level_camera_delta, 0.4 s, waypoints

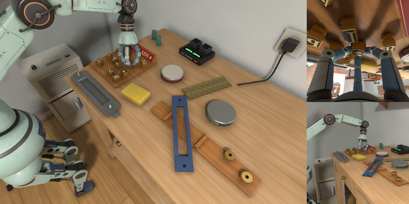R -120 546 687, -1 91 -42, 85 -21 -47, 25, tips 0 -23 146, 18 14 146, -13 7 143. Base. Camera 1577, 0 78 63, 100 0 0

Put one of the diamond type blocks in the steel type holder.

R500499500500501500483t500508497i492491496m503499499
